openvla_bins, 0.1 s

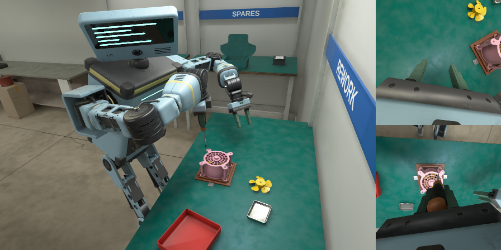R 64 -12 1031, 16 78 60, 10 -62 78, 30. L 290 -6 1260, 28 96 4, -89 27 -38, 55. Base. Camera 751, -6 -87 -49

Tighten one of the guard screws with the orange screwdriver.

132 127 138 118 107 118 0 128 128 128 128 128 128 128 128 128 128
